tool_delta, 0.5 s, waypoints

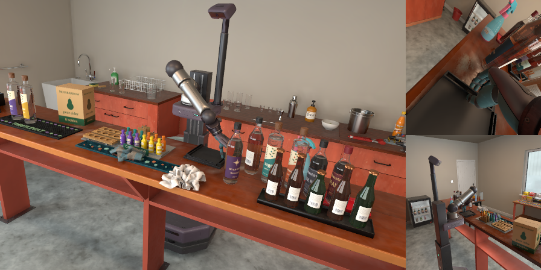R 179 646 1400, 0 100 0, 92 0 -39, 18, tips 15 33 125, 20 66 126, 4 65 125, -12 64 121, -27 62 110. Base. Camera 674, 3 35 93, 100 -9 0

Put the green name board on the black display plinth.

R501501501500500500528t500483499i501512500m500511500r500512501l500517500 B500500500
